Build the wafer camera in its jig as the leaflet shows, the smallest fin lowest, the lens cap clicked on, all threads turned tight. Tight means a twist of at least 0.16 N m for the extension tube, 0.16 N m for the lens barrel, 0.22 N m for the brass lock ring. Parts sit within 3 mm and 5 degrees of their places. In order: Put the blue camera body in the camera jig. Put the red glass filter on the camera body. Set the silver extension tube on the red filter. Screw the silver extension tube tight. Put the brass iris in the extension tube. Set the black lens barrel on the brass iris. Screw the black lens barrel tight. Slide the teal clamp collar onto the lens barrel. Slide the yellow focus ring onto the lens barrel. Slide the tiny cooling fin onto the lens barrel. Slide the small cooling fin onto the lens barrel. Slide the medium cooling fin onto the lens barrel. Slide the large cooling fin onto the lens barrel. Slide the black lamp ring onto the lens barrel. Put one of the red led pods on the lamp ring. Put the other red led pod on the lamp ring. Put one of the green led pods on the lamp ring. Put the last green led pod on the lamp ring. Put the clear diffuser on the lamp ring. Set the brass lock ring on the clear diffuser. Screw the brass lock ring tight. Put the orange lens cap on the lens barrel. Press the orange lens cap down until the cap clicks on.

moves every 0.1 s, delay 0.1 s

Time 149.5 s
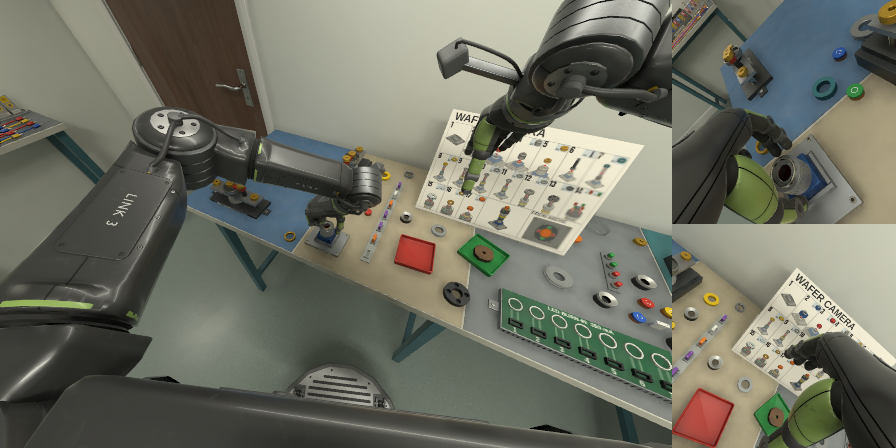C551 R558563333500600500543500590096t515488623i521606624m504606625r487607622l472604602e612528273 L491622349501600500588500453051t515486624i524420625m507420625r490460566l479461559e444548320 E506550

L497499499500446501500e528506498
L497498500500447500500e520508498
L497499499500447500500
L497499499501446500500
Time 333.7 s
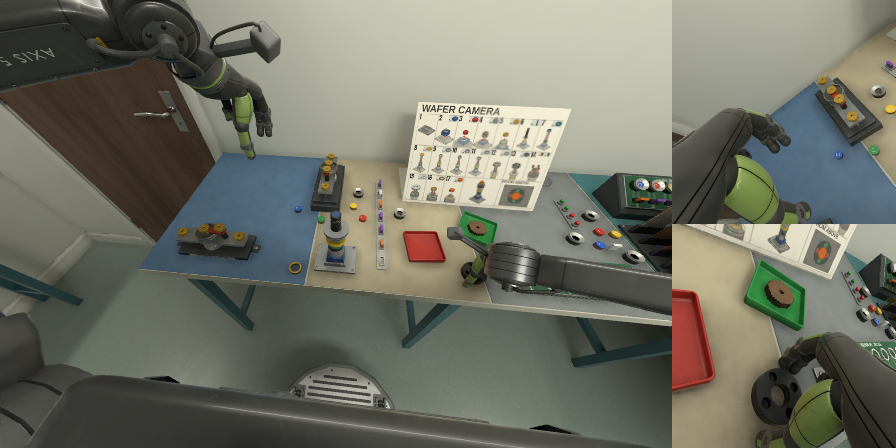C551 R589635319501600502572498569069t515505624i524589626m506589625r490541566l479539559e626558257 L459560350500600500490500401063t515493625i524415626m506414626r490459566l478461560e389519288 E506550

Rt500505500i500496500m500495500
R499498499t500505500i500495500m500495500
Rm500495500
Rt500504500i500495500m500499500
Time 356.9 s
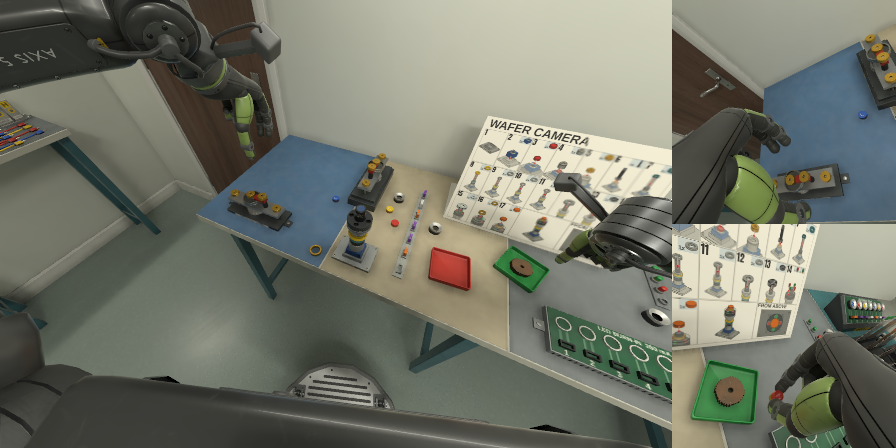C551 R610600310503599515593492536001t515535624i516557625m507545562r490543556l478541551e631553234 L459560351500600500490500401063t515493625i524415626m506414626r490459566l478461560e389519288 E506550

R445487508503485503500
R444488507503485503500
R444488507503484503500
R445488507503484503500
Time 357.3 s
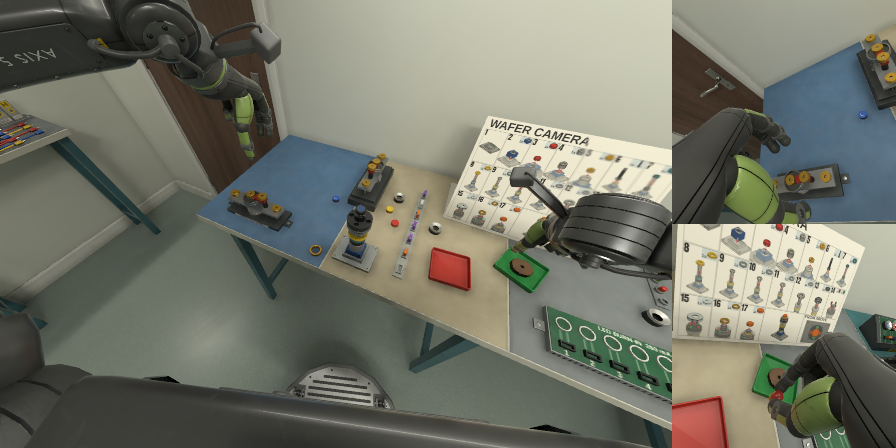C551 R585595315495598519582493556001t515535624i516557625m507545562r490543556l478541551e629547247 L459560351500600500490500401063t515493625i524415626m506414626r490459566l478461560e389519288 E506550

R445488507503485504500e487484537
R446488508502485504500
R446488508502485504500
R445488508502485504500
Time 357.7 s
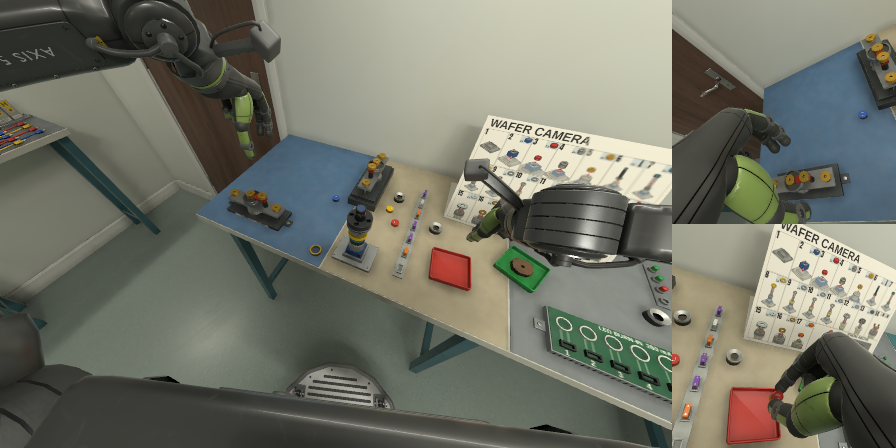C551 R564590318487597520570494572001t515535624i516557625m507545562r490543556l478541551e625542260 L459560350500600500490500401063t515493625i524415626m506414626r490459566l478461560e389519288 E506550

R445488508502485504500
R446487508502485504500e476485533
R448488507502485504500
R451490508501486504500
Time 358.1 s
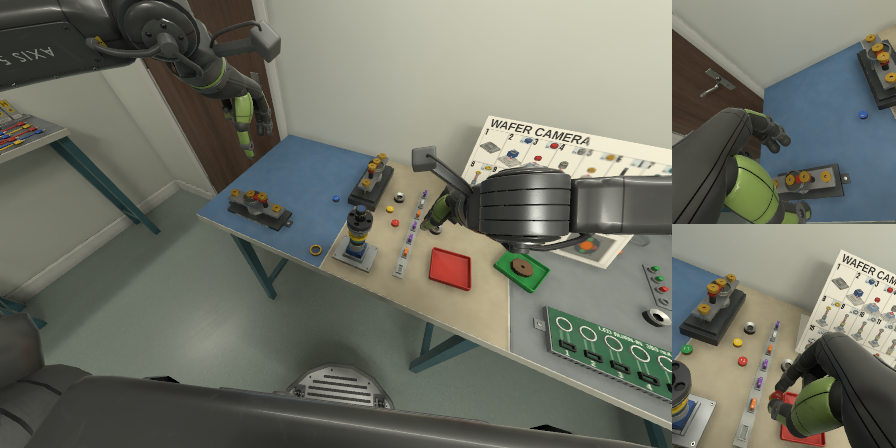C551 R537585322476595519550495587001t515535624i516557625m507545562r490543556l478541551e611535279 L459560350500600500490500401063t515493625i524415626m506414626r490459566l478461560e390519288 E506550

R459504512501491503500
R467517516
R473521515
R479516512
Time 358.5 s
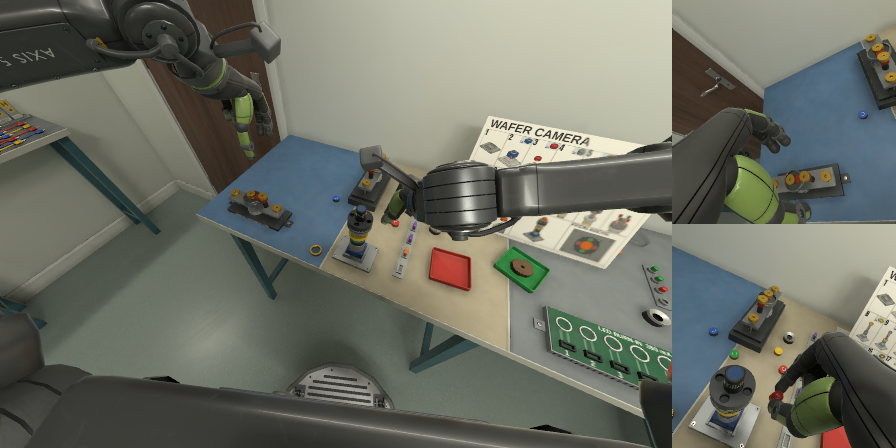C551 R521590329473595517543496590001t515535624i516557625m507545562r490543556l478541551e599537291 L459560350500600500490500401063t515493625i524415626m506414626r490459566l478461560e390519288 E506550

R488508506
R497502501
hold
hold
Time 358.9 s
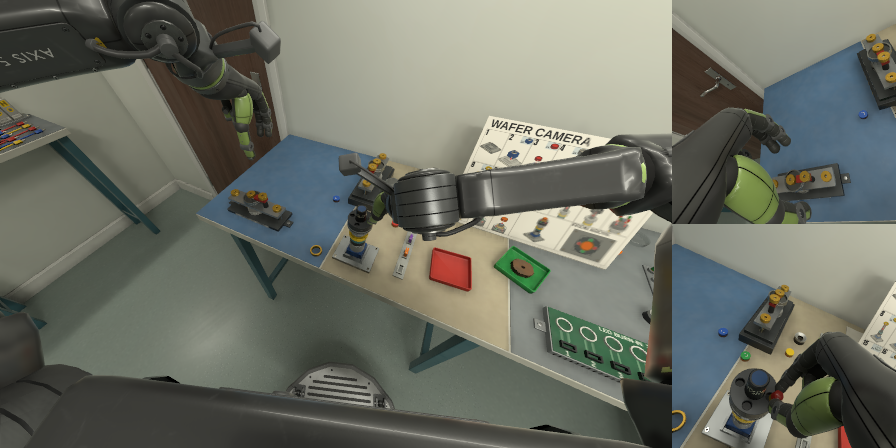C551 R518592331472595518543496590001t515535624i516557625m507545562r490543556l478541551e596538294 L459560350500600500490500401063t515493625i524415626m506414626r490459566l478461560e390519288 E506550

hold
hold
R501499499
R502499499
hold
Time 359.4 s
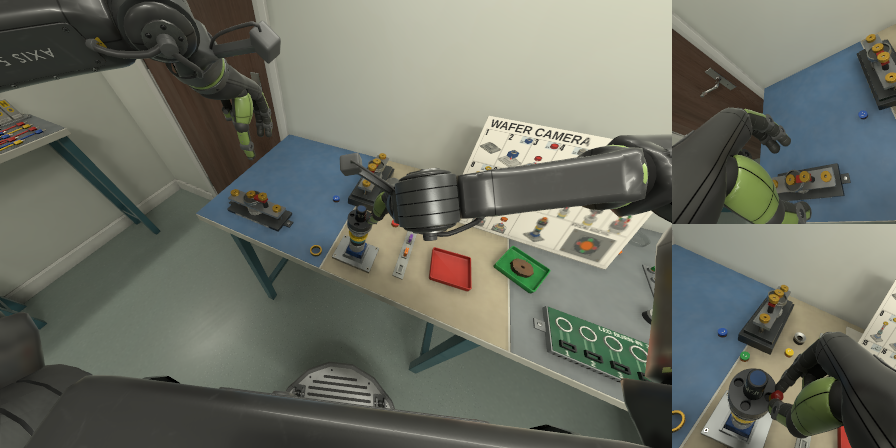C551 R519592331472594518543496590001t515535624i516557625m507545562r490543556l478541551e596538294 L459560350500600500490500401063t515493625i524415626m506414626r490459566l478461560e390519288 E506550

hold
hold
R500503502500500501500
R500505505501500502500
R499505505
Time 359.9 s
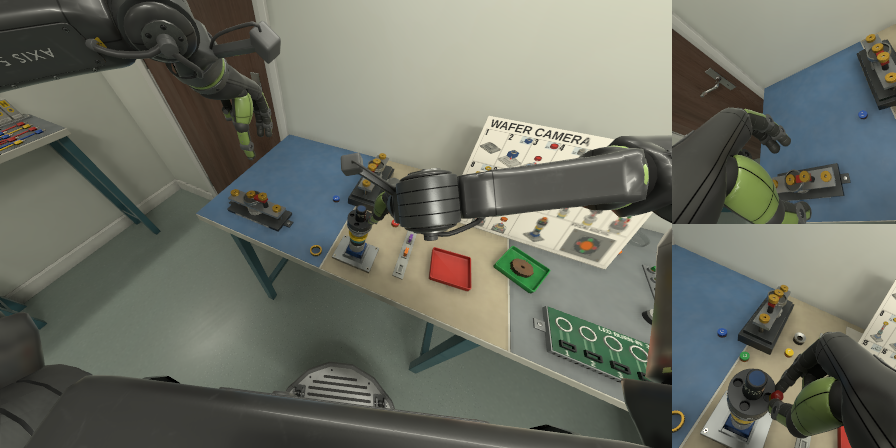C551 R519593332471594518543496590001t515535624i516557625m507545562r490543556l478541551e597540294 L459560350500600500490500401063t515493625i524415626m506414626r490459566l478461560e390519288 E506550

R498503502
R498502499
R500501498
R502501498500500499500
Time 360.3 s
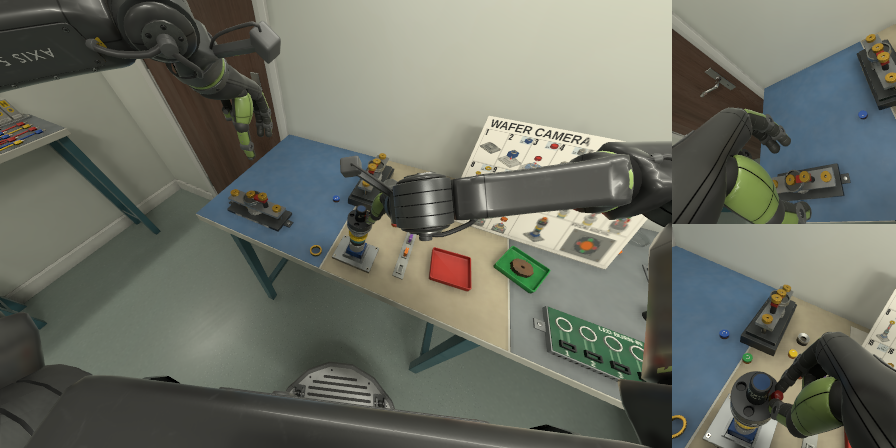C551 R518595333471594518543496590001t515535624i516557625m507545562r490543556l478541551e596541294 L459560350500600500490500401063t515493625i524415626m506414626r490459566l478461560e390519288 E506550

R502500499499500497500
R500499499497500493500
R498499500495500490500e481487508
R496500501495500488500
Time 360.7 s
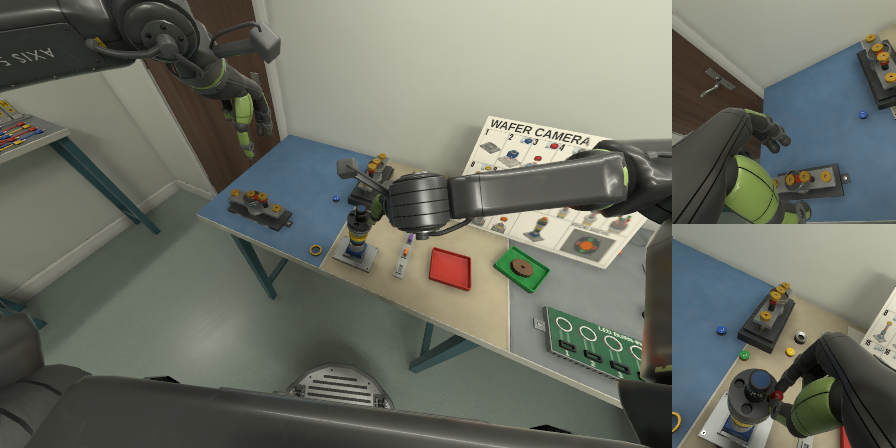C551 R518595333476596516543495590001t515535624i516557625m507545562r490543556l478541551e594539296 L459560350500600500490500401063t515493625i524415626m506414626r490459566l478461560e389519288 E506550

R496500501495500488500
R498500500497500492500
hold
hold
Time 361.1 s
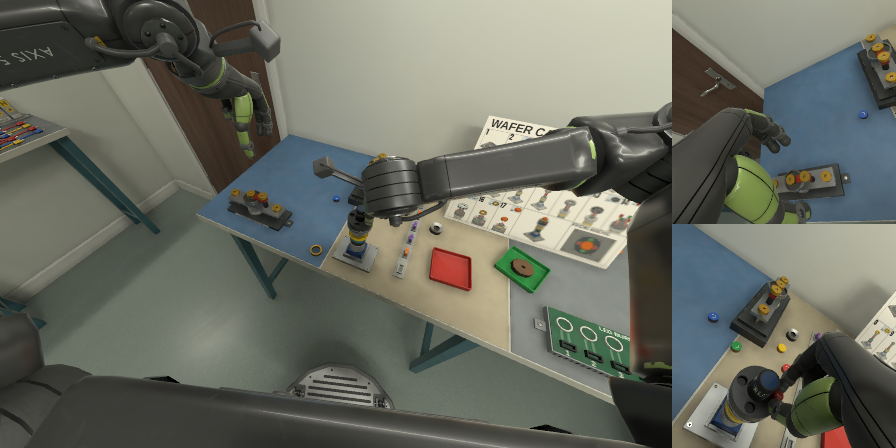C551 R518596333491599509542495591001t515535624i516557625m507545562r490543556l478541551e586535299 L459560350500600500490500401063t515493625i524415626m506414626r490459566l478461560e390519288 E506550

hold
hold
Rt501505499i501495499
R501500499t500501500i500499500
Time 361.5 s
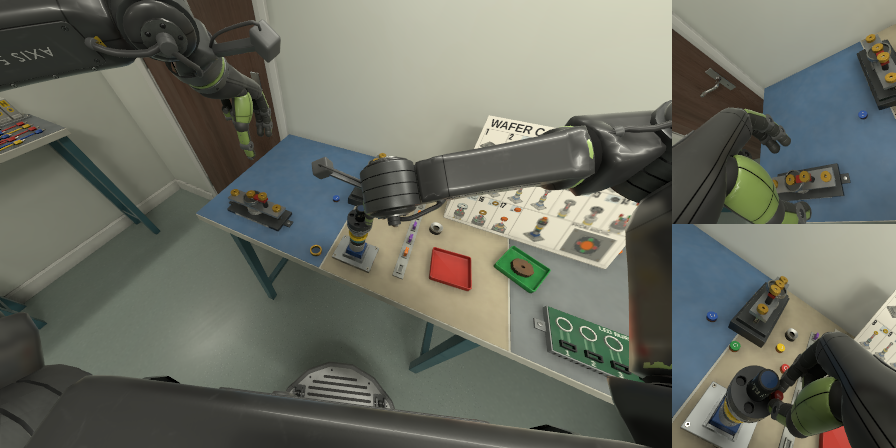C551 R517596333491599510542495591001t515535624i516557625m507545562r490543556l478541551e586535299 L459560350500600500490500401063t515493625i524415626m506414626r490459566l478461560e390519288 E506550

Rt500498500i500502500
Rt500496500i499504500
Rt500495500
Rt500496500
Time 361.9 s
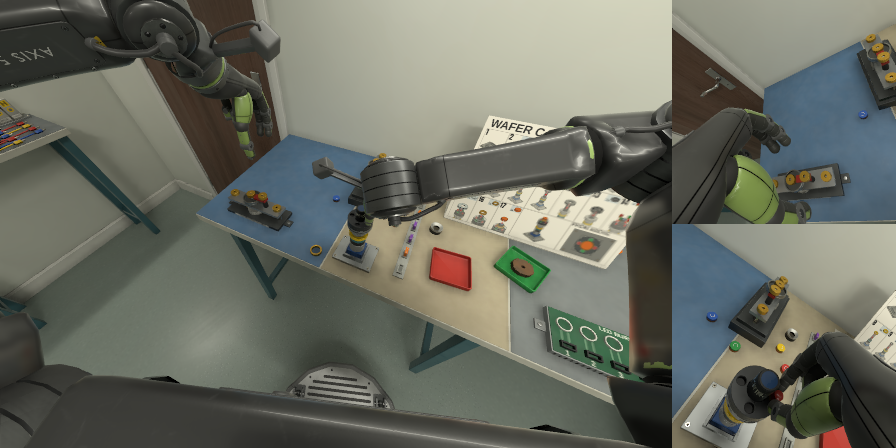C551 R518596333491599510542495591004t515533624i516561625m507545562r490543556l478541551e586535299 L459560350500600500490500401063t515493625i524415626m506414626r490459566l478461560e390519288 E506550

hold
Rt500497500
Ri500500499
Rt500497500
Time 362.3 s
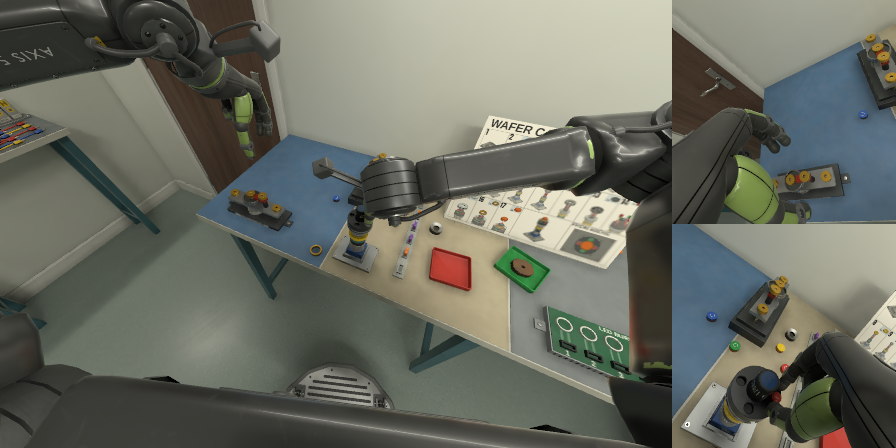C551 R518596333491599510542495591008t515531623i515562625m507545562r490543556l478541551e586535299 L459560350500600500490500401063t515493625i524415626m506414626r490459566l478461560e390519288 E506550

Rt500497501
hold
R501497499
R501494498
